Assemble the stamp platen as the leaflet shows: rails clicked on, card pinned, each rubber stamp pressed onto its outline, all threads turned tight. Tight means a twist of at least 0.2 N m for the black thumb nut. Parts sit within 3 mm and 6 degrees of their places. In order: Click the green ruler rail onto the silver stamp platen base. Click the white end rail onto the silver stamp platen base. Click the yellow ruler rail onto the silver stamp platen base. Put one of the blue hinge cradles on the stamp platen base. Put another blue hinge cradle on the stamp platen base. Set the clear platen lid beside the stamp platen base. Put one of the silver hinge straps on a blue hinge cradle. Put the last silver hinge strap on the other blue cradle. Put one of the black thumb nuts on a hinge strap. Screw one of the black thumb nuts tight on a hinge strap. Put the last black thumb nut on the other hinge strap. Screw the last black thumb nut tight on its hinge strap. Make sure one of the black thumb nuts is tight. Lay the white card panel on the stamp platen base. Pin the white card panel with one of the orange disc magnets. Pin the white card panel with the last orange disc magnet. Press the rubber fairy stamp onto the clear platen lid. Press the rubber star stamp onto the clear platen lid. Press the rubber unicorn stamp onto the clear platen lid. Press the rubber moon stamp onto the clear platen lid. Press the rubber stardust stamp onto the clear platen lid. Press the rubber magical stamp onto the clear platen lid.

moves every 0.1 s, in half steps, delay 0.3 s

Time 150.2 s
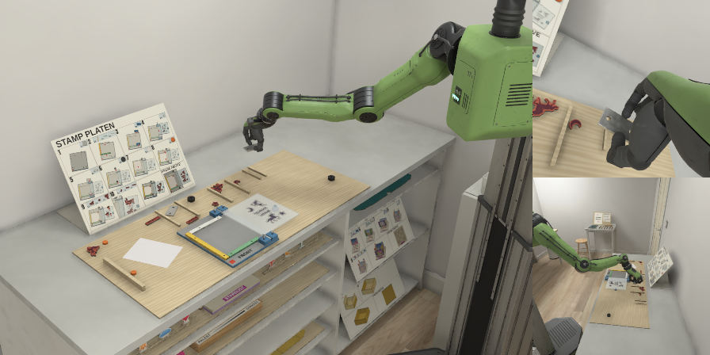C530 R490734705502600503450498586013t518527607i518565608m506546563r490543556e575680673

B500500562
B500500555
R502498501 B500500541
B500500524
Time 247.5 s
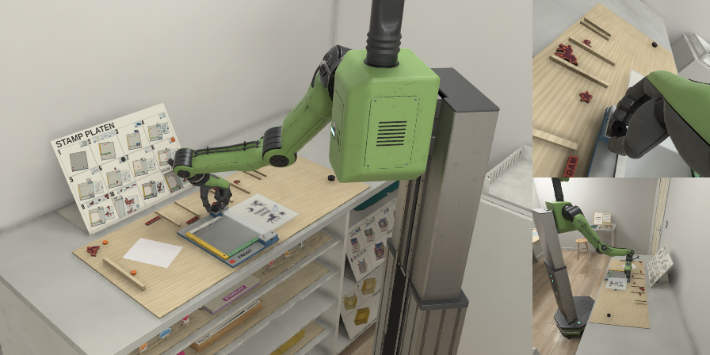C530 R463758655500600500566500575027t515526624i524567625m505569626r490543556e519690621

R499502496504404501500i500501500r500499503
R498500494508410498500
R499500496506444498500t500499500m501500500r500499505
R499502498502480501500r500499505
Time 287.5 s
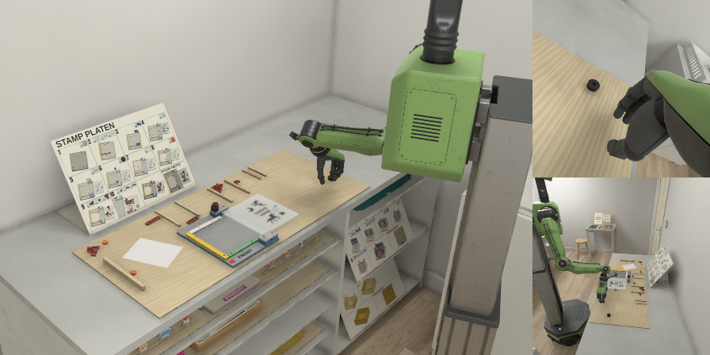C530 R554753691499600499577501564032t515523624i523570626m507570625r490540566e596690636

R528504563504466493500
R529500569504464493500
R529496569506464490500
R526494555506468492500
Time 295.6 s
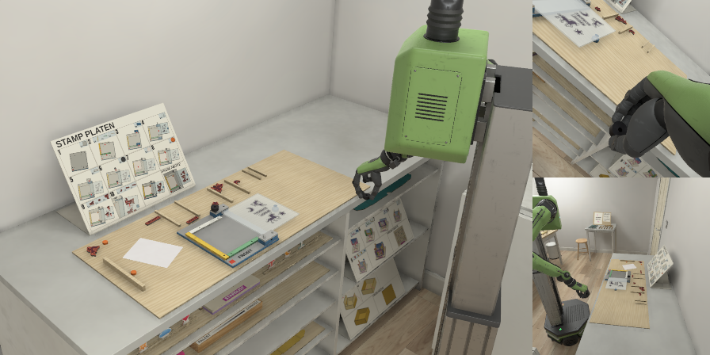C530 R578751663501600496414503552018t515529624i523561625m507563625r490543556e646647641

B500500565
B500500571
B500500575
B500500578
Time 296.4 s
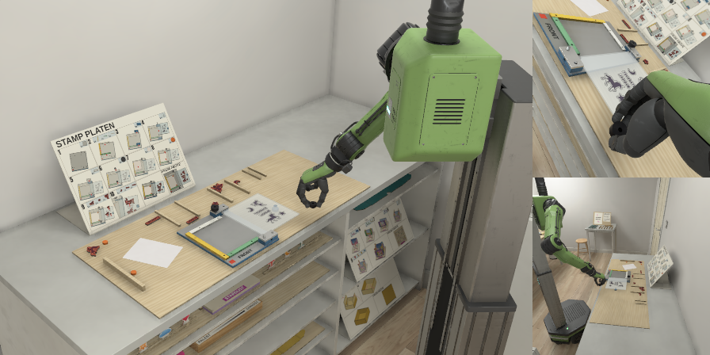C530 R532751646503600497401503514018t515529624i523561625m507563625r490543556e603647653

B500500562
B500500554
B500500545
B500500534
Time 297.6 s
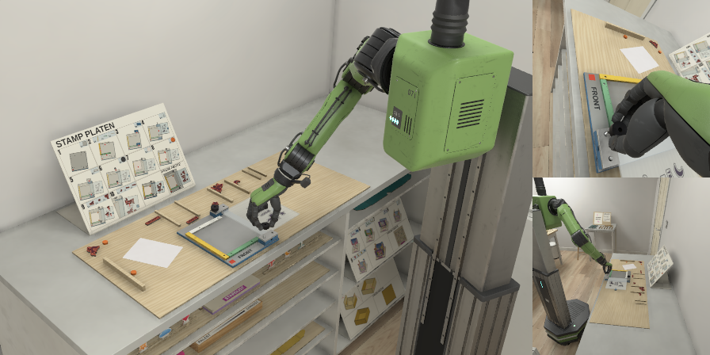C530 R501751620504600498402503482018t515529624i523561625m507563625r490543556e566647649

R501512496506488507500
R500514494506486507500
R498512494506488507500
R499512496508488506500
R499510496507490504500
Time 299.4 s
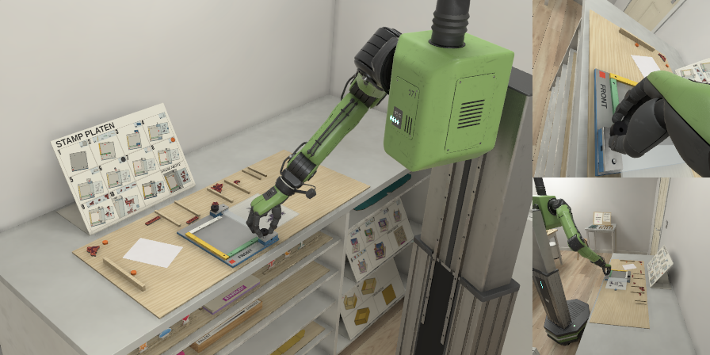C530 R501756619495600507405498468018t515529624i523561625m507563625r490543556e571655644

hold
R500502500500500500500i499497500m500491497
hold
R500502500498502501500
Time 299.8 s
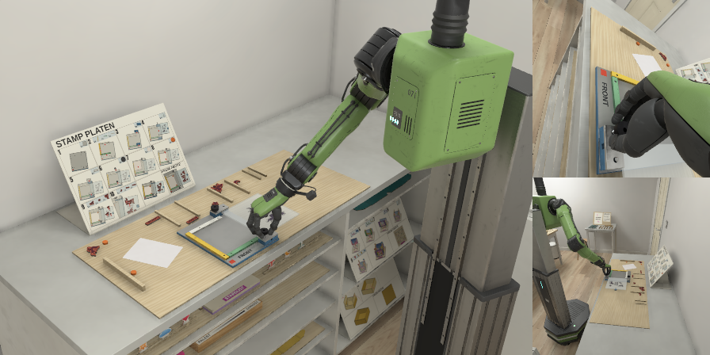C530 R501757619495600508405498468016t515530624i524558624m506564625r490543556e572656643

R499500504495510497500
R498500507488526493500
R498500507480554487500
R497500505477582484500
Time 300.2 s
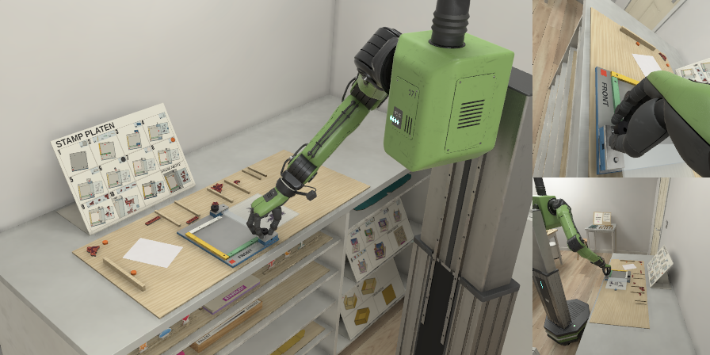C530 R501757619496600507405498469016t515531624i523558625m506564625r490543556e572656643

R496500501486594485500t499513496m500489495
R498500499496596487500
R499500498507594488500
R499500496513594488500
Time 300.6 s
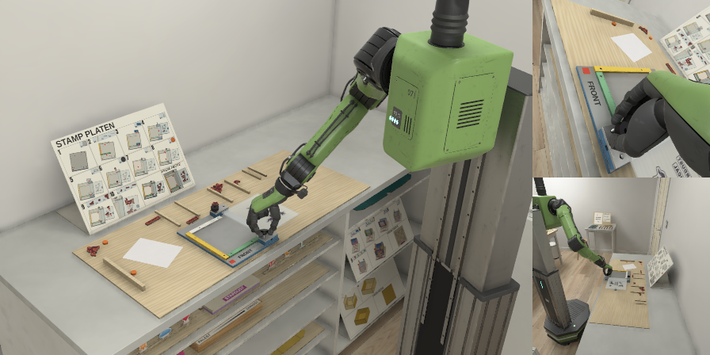C530 R501757620505600493401506515015t515531624i523558625m506565626r490543556e572658642

R497498497515596487500
R497498497514594490500
R498500499513594496500
R499500498514596504500
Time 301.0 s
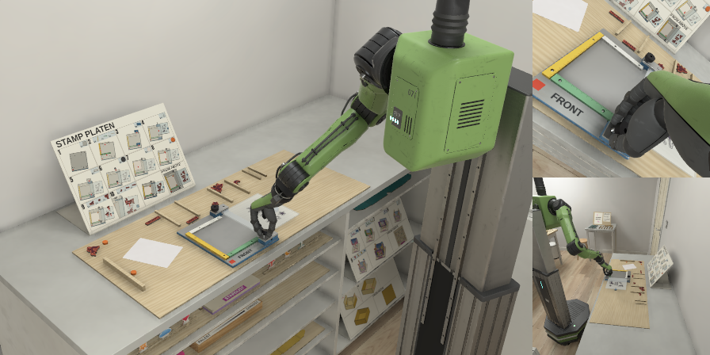C530 R501757619508599493436511576015t515531624i523558625m506565625r490543556e571671631

R502498499514596515500
R504498499517596522500
R503500497520594528500
R501500496522588527500
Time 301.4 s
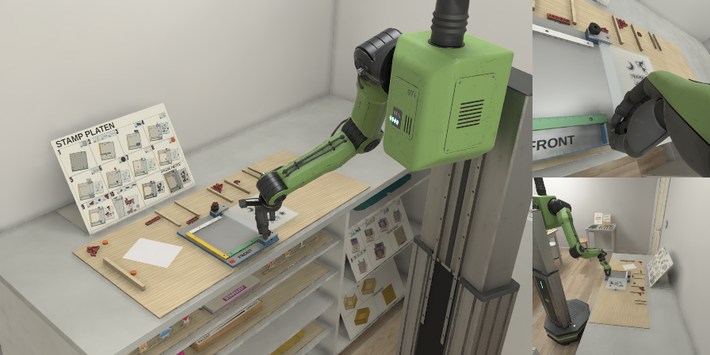C530 R501757619504600497503503600015t515531624i523558625m506565625r490543556e562682618

R499500496517556516500
hold
R501500502
hold
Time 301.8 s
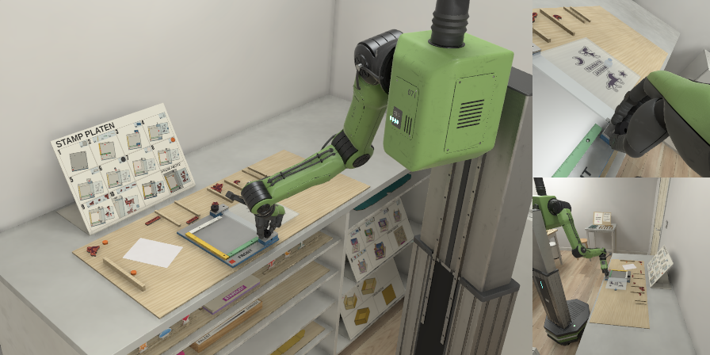C530 R501757619488598515563496577015t515531624i523558625m506565625r490543556e556686610

Rt499510498i500498499m500492497
R500500500498496501500t500503499i500499500m500497499
R500500500498490499500t500499500i500501500m500501500
R499500502494480493500t500498500i500503500m500502500
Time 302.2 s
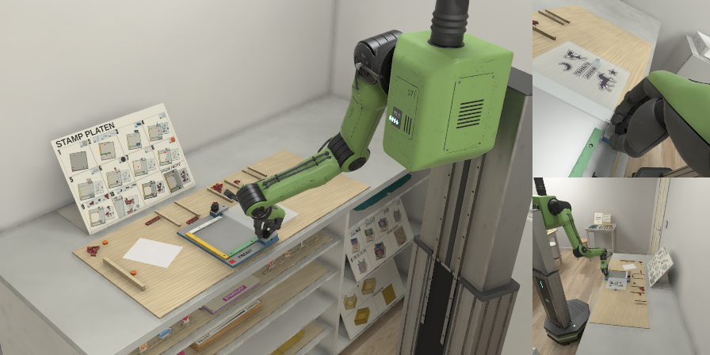C530 R501757619488598517566495575015t515531624i523558625m506564625r490543556e555686610

R499500502489466489500t500498500i500504500m500503500
R499500502484438480500t500497500i500505500m500504500
R497500503480412472500
R497498503480398474500i500506500m500501500r500499502
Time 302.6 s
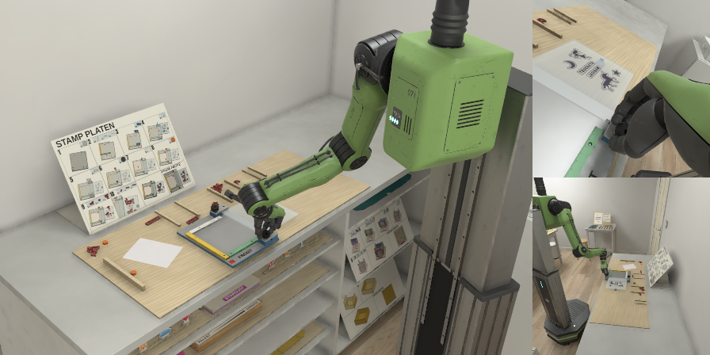C530 R501757619490599511554496584021t514528624i524560625m506567625r490543556e557685612

R498500501484396480500r500499505
R500500500487398491500m500499500r500499505
R502500501487398504500i500502500r500499505
R504500501484398511500r500499504
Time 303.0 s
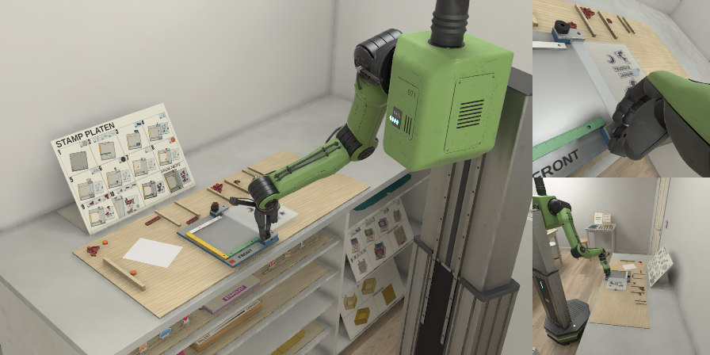C530 R501757619506600497495504600027t514526624i523566625m506570625r490542557e565679622

R504500501483398515500r500499504
R502500501487398514500
R502500501494400514500
R499500498504398515500
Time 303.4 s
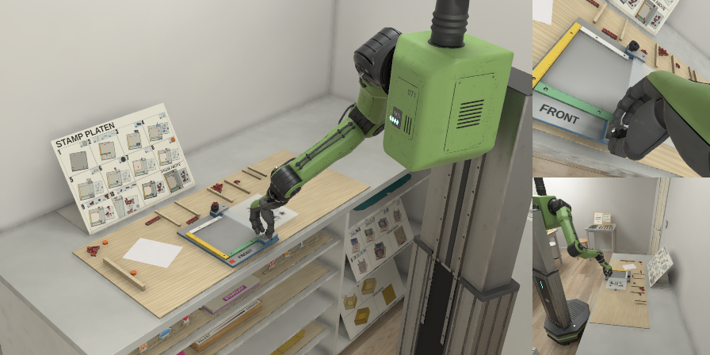C530 R501757619508599493427511567028t514525624i524569625m506569625r490541564e572665637

R501500498517398518500
R505500496533398522500
R507500496540406524500
R505500496528442517500
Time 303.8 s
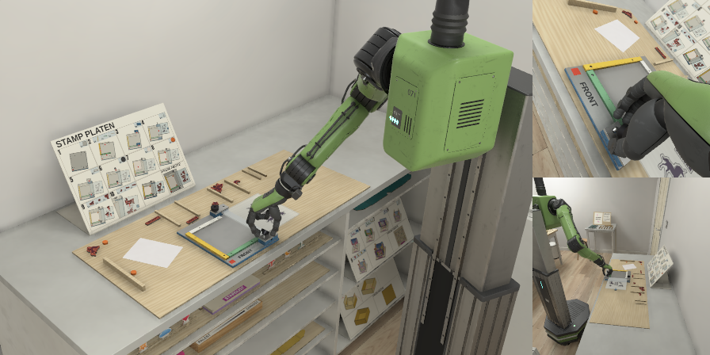C530 R501757619502600497400502496028t514525624i524569625m506569625r490540566e572656643

hold
hold
R500500500500500500500
hold
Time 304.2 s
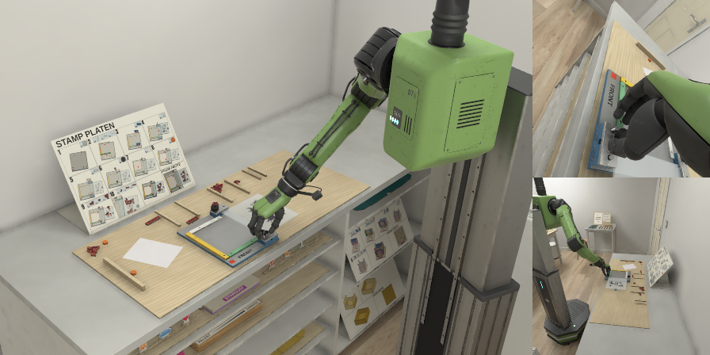C530 R502757619485598516417497445028t514525624i524569625m506569625r490540566e573656643

hold
R500500500500502500500t501503501i500497501m500495500
R498500501498504499500t501504501
R498498501498506499500t500505500i500495500m500494500
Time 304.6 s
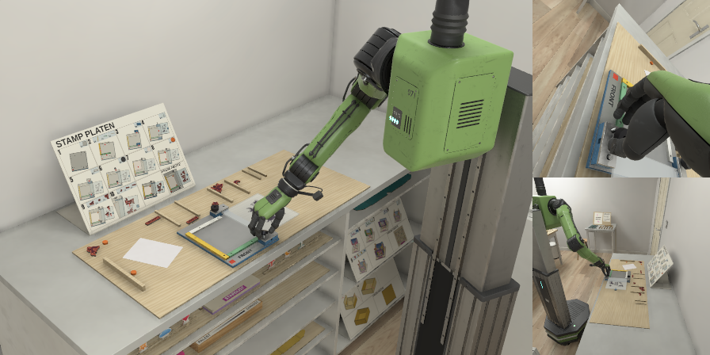C530 R502757619485598516417497444028t514525624i524569625m506569625r490540566e573656643

R498498501497508497500t500506500i500493500m500494500
R498500501493516496500t500506500i500493500m500494500
R498500501487530491500t500500499i500494500m500500499
R497500503475560484500t500499499i500493499
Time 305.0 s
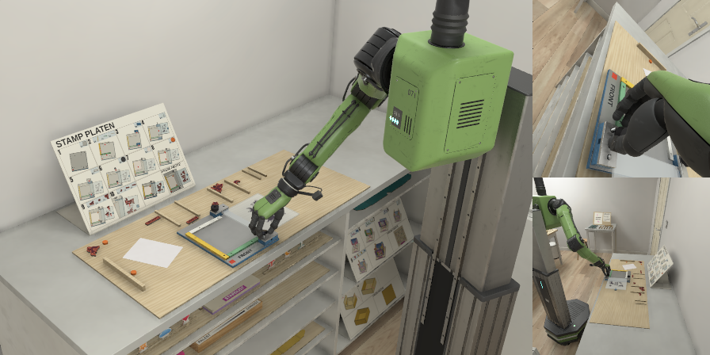C530 R502757619487598515415497447019t515529625i524564626m506563626r490540566e572655644

R493500504466588481500i500493499
R492500502472602481500i500494500
R496500501485604483500t500501500i500499500
R498500499498604486500t501508498i499498498m500496499r500500499
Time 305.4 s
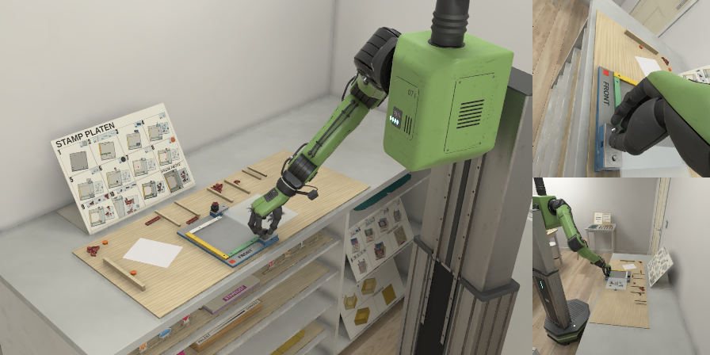C530 R501757619501600500401501488013t515531624i524554625m506562625r490540566e572656643

R495498497507602488500t500503500i500498499m500497500r500500501
R495498497513602488500t500503501i500498501m500496501r500500501
R496500499515602487500t499501501m500497501
R498500499514602492500t500504500i500499500m500495500
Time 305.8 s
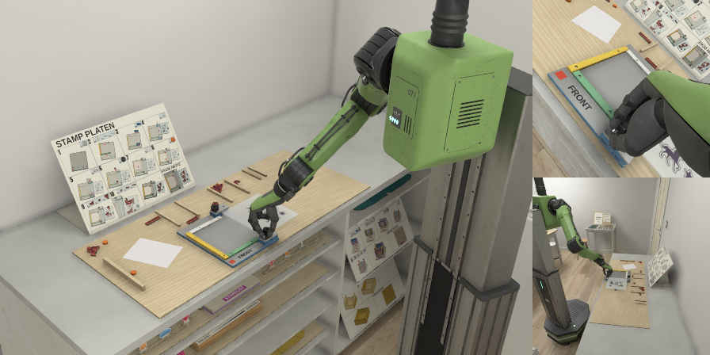C530 R501757619507599491416510554006t516534623i523551624m506561624r490540565e572665637

R498500499515602500500t500505500m500494500
R502498501515602510500t500505500m500495500
R504498501517604522500t500505500m500496500
R506500498521602530500t500503499i500502500m500499499
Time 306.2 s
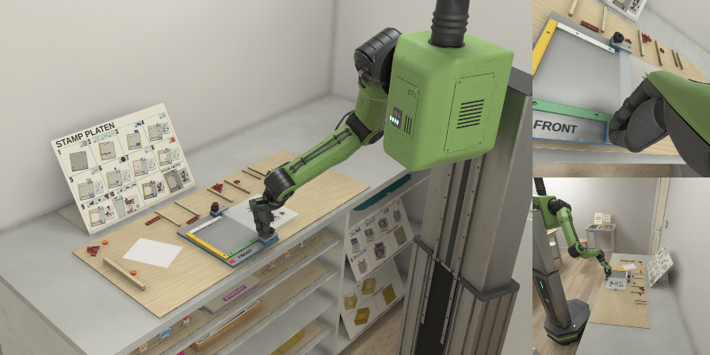C530 R500757619506600496487505599000t515537624i523548625m506554625r490540566e564679622

R503500497525596528500t501506498i500501500m500498499r500500498
R501500498517560518500r500500497
Rr500500497
Rt501511496i500498498m499496498r500500497
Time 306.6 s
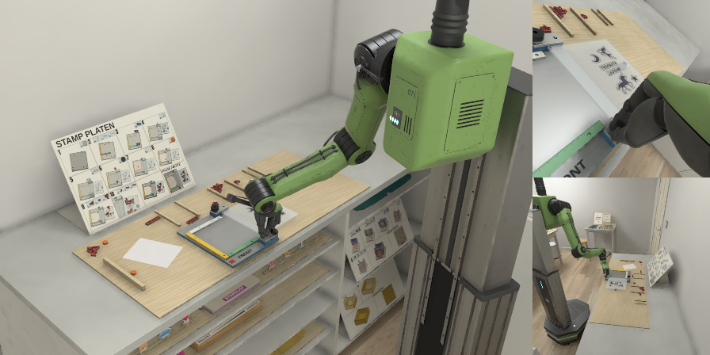C530 R501757619491599510552497585000t515539625i523548625m506551625r490540566e556685611

R497500503500500500500t502517494i499495498m499493497r500500497
Rt502517494i498492497r500500497
Rt502510497i499495498m500496499r500500497
R498500501t502507498i499497499m500498499
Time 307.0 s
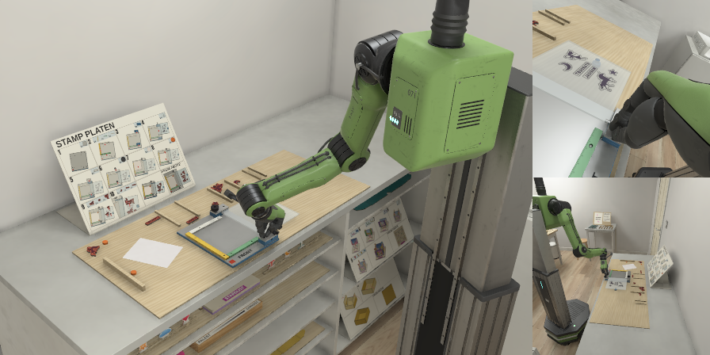C530 R501757619488598517566495575000t514540624i523547625m506550624r490540562e555686610

R500500500498494499500t502501499i500503501m500503500r500500501
R500500500495488497500t501492500i501513502m501512500r500500504
R502500501494480493500t501485501i501519501m500518501r500499506
R501500502491466490500t500485501i501518500m500517501r500500505
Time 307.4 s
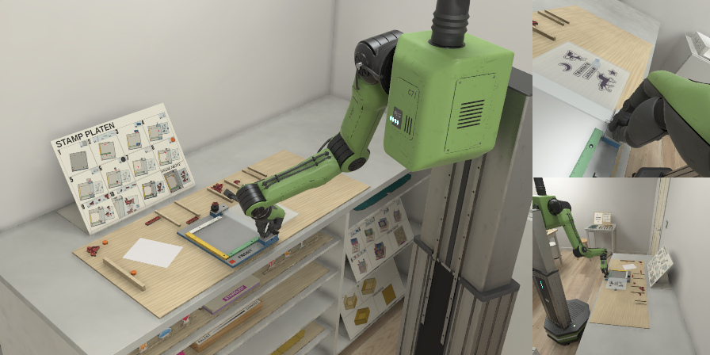C530 R501757619488598517566495575000t514541624i524547625m506550625r490540559e555686610

R499498502483438482500i500512499m500509500
R497498503480412472500m500502500
R497500505482400472500
R499502502484398480500
